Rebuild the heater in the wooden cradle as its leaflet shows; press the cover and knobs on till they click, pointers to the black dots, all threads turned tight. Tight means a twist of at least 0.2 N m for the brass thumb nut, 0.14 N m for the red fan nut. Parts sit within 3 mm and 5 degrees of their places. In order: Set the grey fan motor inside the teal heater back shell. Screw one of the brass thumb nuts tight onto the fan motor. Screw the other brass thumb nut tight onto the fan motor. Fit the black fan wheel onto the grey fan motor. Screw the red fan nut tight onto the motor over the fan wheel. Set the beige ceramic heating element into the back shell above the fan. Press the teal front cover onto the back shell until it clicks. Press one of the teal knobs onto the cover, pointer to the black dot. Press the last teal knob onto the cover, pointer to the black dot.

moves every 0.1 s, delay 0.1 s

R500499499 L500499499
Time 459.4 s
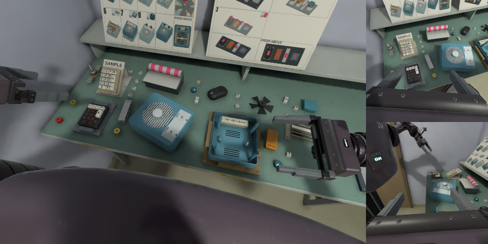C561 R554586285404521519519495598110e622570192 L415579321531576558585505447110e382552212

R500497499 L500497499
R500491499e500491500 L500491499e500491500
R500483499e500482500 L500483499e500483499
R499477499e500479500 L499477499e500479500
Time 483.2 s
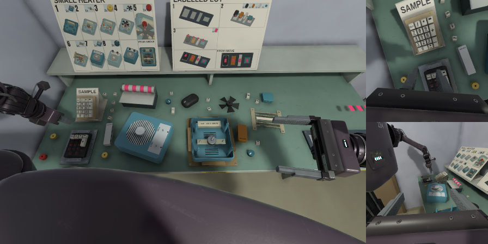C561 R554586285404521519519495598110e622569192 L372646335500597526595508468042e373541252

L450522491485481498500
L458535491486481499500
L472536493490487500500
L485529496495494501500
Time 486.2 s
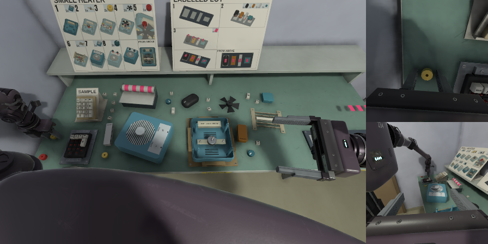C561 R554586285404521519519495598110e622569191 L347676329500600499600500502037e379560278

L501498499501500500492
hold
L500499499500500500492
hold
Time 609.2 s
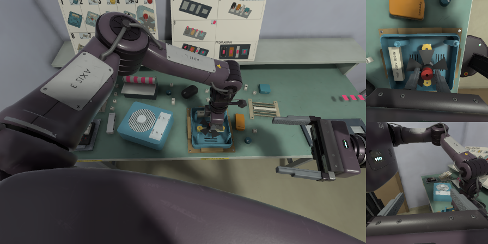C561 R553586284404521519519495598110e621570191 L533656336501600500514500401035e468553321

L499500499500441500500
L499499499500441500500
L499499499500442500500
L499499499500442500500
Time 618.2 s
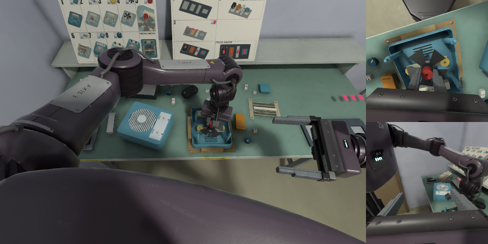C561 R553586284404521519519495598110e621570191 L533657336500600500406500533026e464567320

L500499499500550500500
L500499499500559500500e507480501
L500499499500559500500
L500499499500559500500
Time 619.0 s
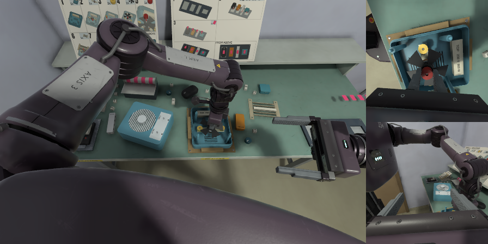C561 R553586285404521519519495598110e621570191 L533657336500600500537500593026e469553321

L500499499500558499500
L500499499500559500500
L500499499501559500500
L500499499500558499500
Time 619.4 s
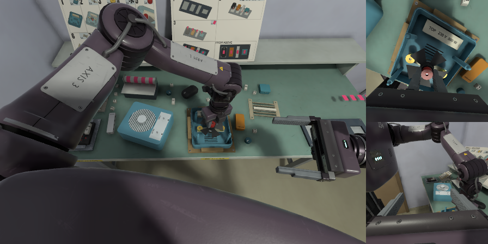C561 R553586285404521519519495598110e621570191 L533657336500600500598500518026e473545320

L500499499500559499500e506492497
L500499499500559500500e501499500
L500499499500559500500e501504500
L500499499500558499500e500502500
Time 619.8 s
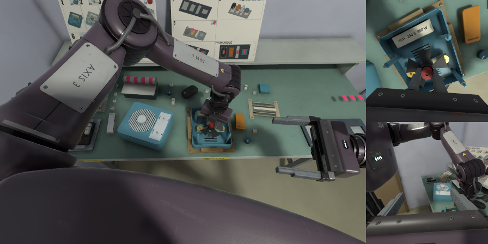C561 R553586285404521519519495598110e621570191 L533657336500600500575500434026e474543319

L500499499500558499500e500500500
L500499499500559500500e501502500
L500499499500559500500e501502500
L500499499500558499500e502499499
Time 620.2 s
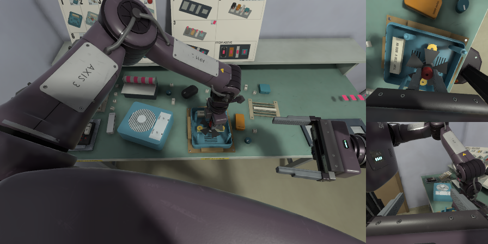C561 R553586284404521519519495598110e621570191 L533657336500600500496500400026e474543319

L500499499500558499510e500502500
L500499499500559500509e501502500
L500499499500555500500
L500499499500534500500
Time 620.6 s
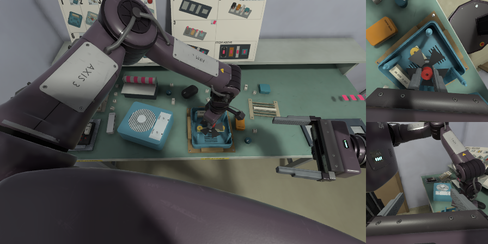C561 R553586284404521519519495598110e621570191 L533657336500600500421500439026e475541318

hold
hold
hold
hold
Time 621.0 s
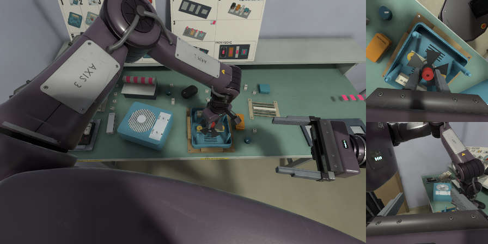C561 R553586285404521519519495598110e620570191 L533657336500600500415500447035e475540318

L498500499
hold
hold
hold
L499499499500476499500e491516505
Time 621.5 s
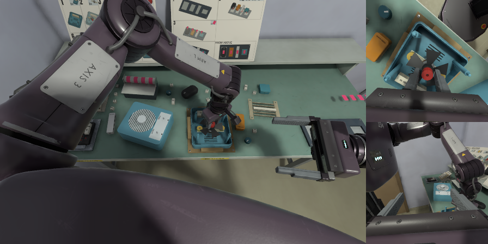C561 R553586285404521519519495598110e621570191 L533657336500600500415500447035e475541318

L499499499500451499500
L497499500500442500500
L498499499500441500500
L499499499500441500500
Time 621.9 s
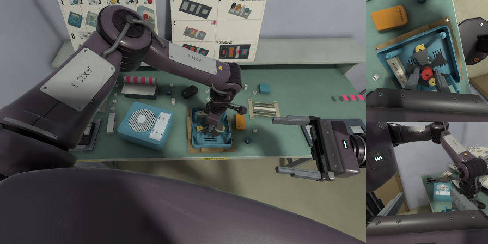C561 R553586284404521519519495598110e621570191 L533657336500600500481500402035e470550321

L499499499500442500500
L499499499500442500500e497514500
L499499499500441499500
L499499500500441499500
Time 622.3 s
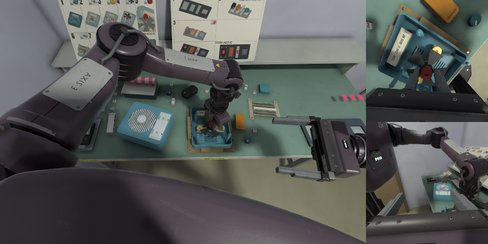C561 R553586284404521519519495598110e620570191 L533657336501600500565500424035e466556321

L498500499500442500500
L499500499500442500500
L499499499500441500500
L499499499500441500500e501509498
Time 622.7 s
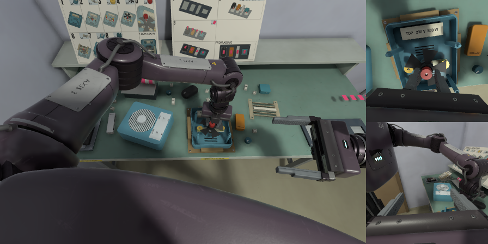C561 R553586284404521519519495598110e621570191 L533657336501600500600500492035e465562321

L499500499500442500500e504500499
L499500499500442500500e504498499
L499499499500441500500e503500499
L498499499500441500500e501501499
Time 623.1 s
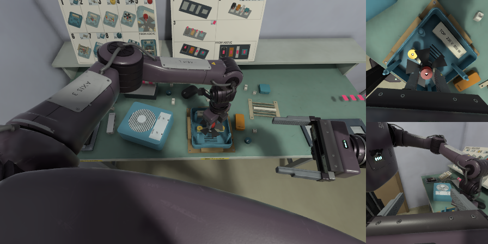C561 R553586284404521519519495598110e621570191 L533657336500600501560500580035e465564321

L498499499500442500500e502501499
L499499499500442499500e502499500
L499499499500441499500e503499500
L499499499499441500500e504500499
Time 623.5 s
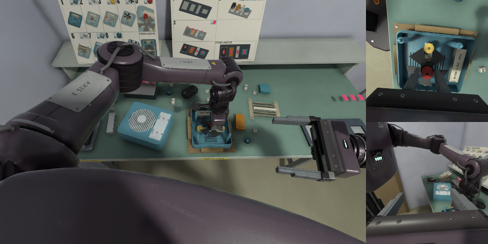C561 R553586284404521519519495598110e621570191 L533657336500600501486499599035e465564321

L499499499499442500494e504500499
L499500499500442500500
L498499499500445500500
L498500499500466500500
